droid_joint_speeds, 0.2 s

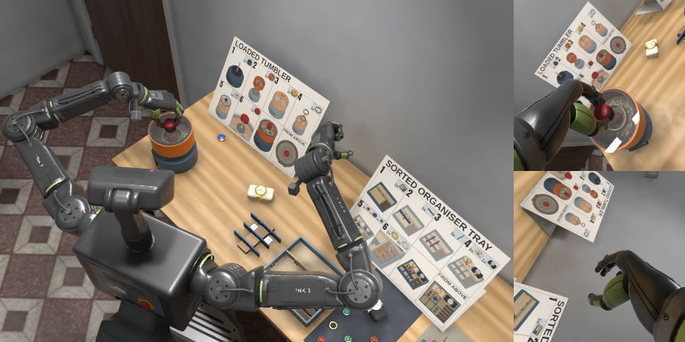R joints 128 70 -92 118 70 -70 -19, 499 -329 357, 64 -54 -55, 64 77 0, 46, tips 15 16 124, 24 77 125, 6 77 126, -10 40 66, -21 39 60. L joints 109 65 -94 108 101 -60 0, 477 224 187, 4 -2 -100, -71 70 -4, 30, tips 16 -24 124, 24 -69 126, 7 -70 126, -10 -40 65, -21 -39 59. Torso joints 317. Base. Camera -410 -534 1522, 51 26 -82, 44 -90 -1

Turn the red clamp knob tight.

[0.00, 0.00, 0.00, 0.00, 0.00, 0.00, 0.00, 0.53, 0.000, 0.000, 0.000, 0.000, 0.000, 0.000, 0.000, 0.000, 0.000, 0.000, 0.000, 0.000, 0.000, 0.000, 0.000, -0.18, -0.07, 0.16, -0.32, 0.57, -0.15, -1.07, 0.83, 0.001, -0.024, -0.007, -0.002, 0.019, -0.006, -0.001, 0.001, -0.006, 0.000, 0.001, -0.007, -0.001, 0.001, -0.009, 0.000, 0.000, 0.000, 0.00]
